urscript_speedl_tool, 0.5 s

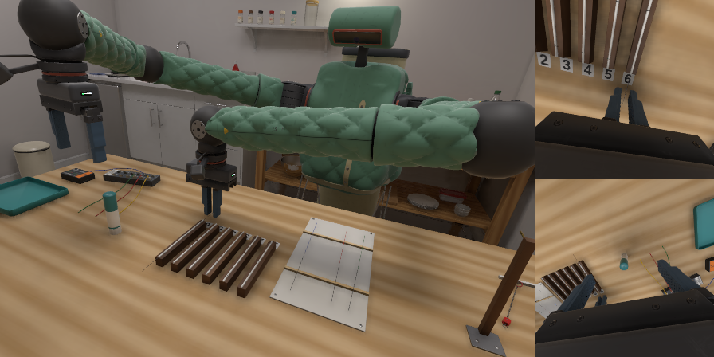R -341 181 511, 0 100 0, -86 0 51, 110. L -112 353 606, 0 100 -1, -93 0 37, 14. Camera 382, 3 39 92, 100 -7 0

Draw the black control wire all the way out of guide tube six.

speedl(in_tool([-0.001, 0.000, -0.001, 0.00, 0.00, 0.00]), a=5) # right
rq_move(0) # right
speedl(in_tool([-0.001, 0.001, 0.001, 0.00, 0.00, 0.00]), a=5) # left
rq_move(255) # left
